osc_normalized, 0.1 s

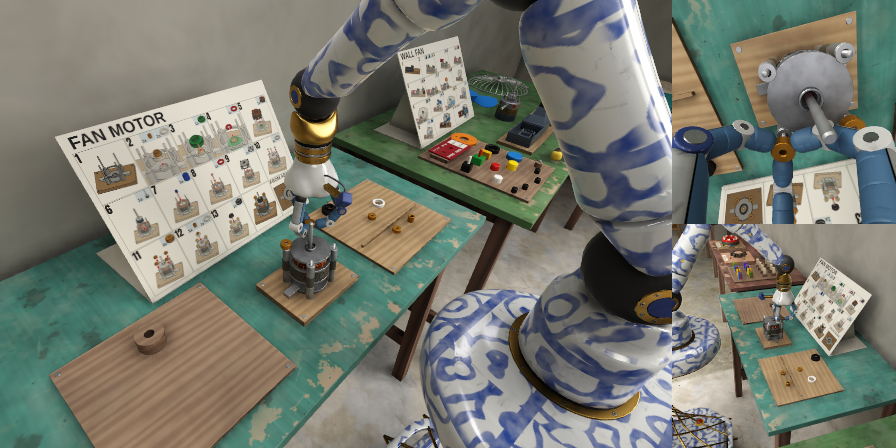R 496 114 101, 0 0 -100, 54 84 0, 15, tips 0 -16 132, 13 7 132, -14 7 132. Base. Camera 65 449 542, 58 -54 -62, -63 -77 8

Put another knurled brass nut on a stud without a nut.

[-0.002, 0.000, -0.014, 0.000, 0.000, 0.000, 0.99, 0.000, 0.000, 0.000, 0.000, 0.000, 0.000, 0.000, 0.000, 0.000, 0.000, 0.000, 0.000]
